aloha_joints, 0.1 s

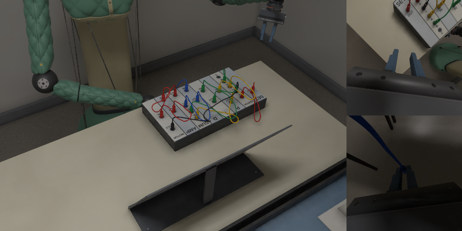R joints 26 10 -89 84 -11 -42 58, 497 280 536, 49 52 -69, 71 -70 -2, 12. L joints -25 47 50 116 76 -100 -39, 456 716 1024, 34 -24 -91, -57 -82 0, 29. Torso joints 771. Camera 1775 8 1938, -70 15 -70, 21 98 0
[-0.442, 0.821, 0.869, 2.033, 1.330, -1.739, -0.674, 0.27, 0.450, 0.177, -1.547, 1.466, -0.198, -0.734, 1.009, 0.11, 0.771]

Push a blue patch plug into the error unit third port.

[-0.441, 0.822, 0.869, 2.032, 1.330, -1.740, -0.674, 0.27, 0.428, 0.159, -1.539, 1.497, -0.211, -0.787, 1.000, 0.00, 0.770]
